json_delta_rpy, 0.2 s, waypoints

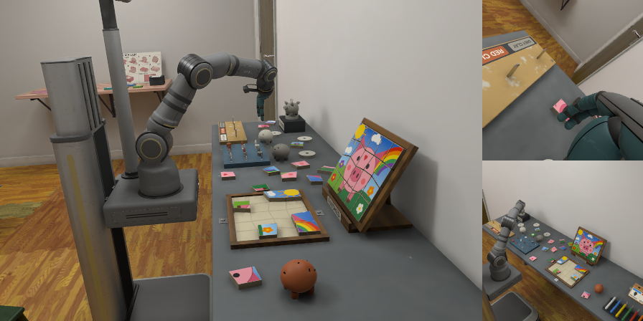R 444 310 88, -1 0 -100, 4 100 0, 62, tips 13 2 105, 20 77 105, 5 77 106. Base. Camera 259 -1150 420, 6 94 -33, 100 -8 -5

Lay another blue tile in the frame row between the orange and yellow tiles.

{"arm": {"position": {"x": -0.3, "y": -0.5, "z": 0.3}, "rotation": {"roll": 0.1, "pitch": 0.0, "yaw": 0.0}, "grip": 0.78, "thumb": {"thumb_x": -0.1, "thumb_y": 0.1, "thumb_z": 0.0}, "index": {"index_x": 0.0, "index_y": 0.2, "index_z": 0.0}, "middle": {"middle_x": 0.0, "middle_y": 0.2, "middle_z": 0.0}}, "base": {"forward": -0.2, "left": 39.1, "turn_left": 0.0}}
